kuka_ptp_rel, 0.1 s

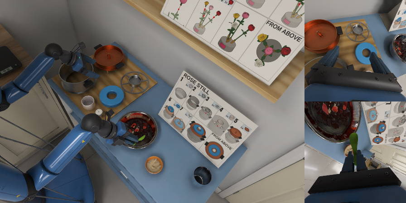R joints -17 -3 119 -25 -82 107, 524 -176 177, 63 -25 -74, 77 2 64, 13. L joints 16 -11 129 15 -76 160, 488 273 188, 69 -7 -72, -10 -100 0, 94. Torso joints 754. Base. Camera 389 -522 1050, 28 47 -83, 90 -42 6

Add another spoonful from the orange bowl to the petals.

R: PTP_REL {A1 3.21, A2 1.59, A3 -0.55, A4 3.35, A5 -3.12, A6 -0.75}
R: GRIP(0.0)
